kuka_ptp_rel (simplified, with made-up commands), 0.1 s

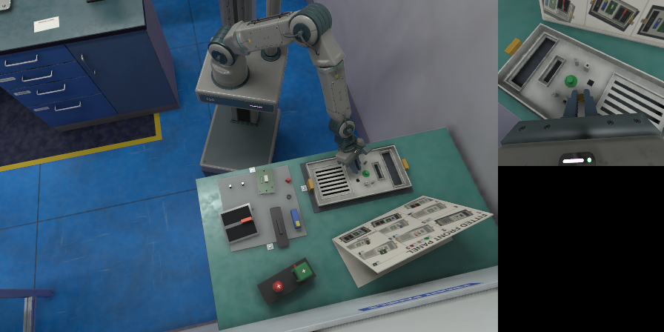R joints -74 47 -16 102 -63 -7 -106, 370 566 41, 31 49 -82, 85 -53 0, 11. Torso joints 542. Base. Camera 878 271 1176, -36 -10 -93, -19 98 -3

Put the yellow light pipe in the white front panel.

PTP_REL {A1 -0.18, A2 0.11, A3 -0.24, A4 0.02, A5 0.19, A6 -0.16, A7 -0.06}
GRIP(6.7)
